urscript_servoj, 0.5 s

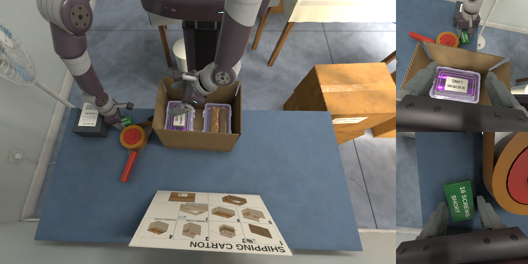R joints 26 69 37 60 0 13 43, 413 -360 27, 0 0 -100, 93 37 0, 56. L joints -18 38 32 94 92 41 23, 414 -78 262, 1 -69 -72, -100 -2 0, 92. Torso joints 904. Base. Camera 728 36 825, -34 -4 -94, -7 100 -2
servoj([0.4514, 1.2093, 0.6387, 1.0543, 0.0020, 0.2327, 0.7435]) # right
rq_move(103) # right
servoj([-0.3100, 0.6587, 0.5589, 1.6467, 1.6005, 0.7127, 0.4036]) # left
rq_move(6) # left
set_torso([0.904])
set_base([0.000, 0.000, 0.0000])

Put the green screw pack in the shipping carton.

servoj([0.4530, 1.2243, 0.6367, 1.0434, 0.0061, 0.2291, 0.7293]) # right
rq_move(114) # right
servoj([-0.3095, 0.6404, 0.5442, 1.6631, 1.5741, 0.7170, 0.4347]) # left
set_base([0.000, 0.000, 0.0002])
